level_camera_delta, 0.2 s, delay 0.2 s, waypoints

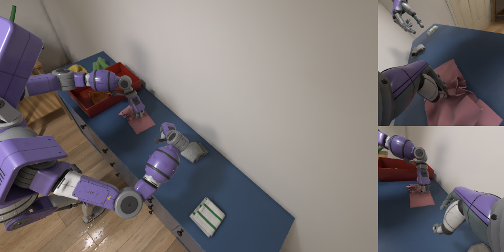R -7 857 477, -31 95 8, 0 -8 100, 26, tips 15 18 124, 15 75 125, 6 43 74, -10 40 66. L -163 984 670, 1 100 -1, -71 1 70, 2, tips 14 -33 125, 24 -50 126, 6 -51 125, -10 -40 61. Base. Camera 1000, 14 83 53, 99 -16 0

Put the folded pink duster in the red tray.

R500501501500499500499t500501500m500500500r500500500 L500496500500500500498t503470488i496513494m499512493r500498496 B500500500
